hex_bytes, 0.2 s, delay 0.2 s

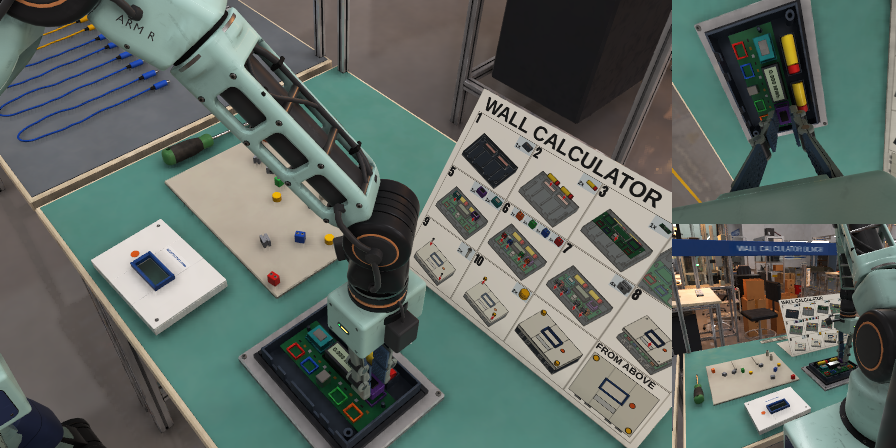R 43 724 415, 0 100 0, 76 0 65, 21. Base. Camera 790, 0 73 68, 100 0 0

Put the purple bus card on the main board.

800800834800800800EB9800800800
